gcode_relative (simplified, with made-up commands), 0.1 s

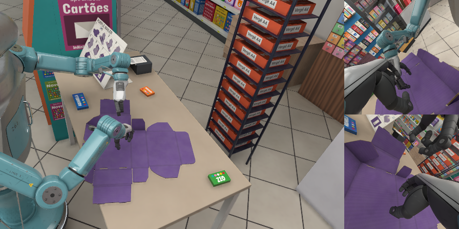R 561 -18 60, 1 2 -100, 56 83 2, 47, tips 18 17 125, 22 81 125, 4 77 125. L 539 74 166, 0 -6 -100, -7 100 -6, 30, tips 16 -16 107, 16 -77 108, 6 -44 74. Base. Camera 566 -792 897, 19 74 -64, 98 -14 13

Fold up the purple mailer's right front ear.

T1 G91 G1 X-10.0 Y-17.8 Z3.9 A1.2 B-0.5 C1.3 S44.5
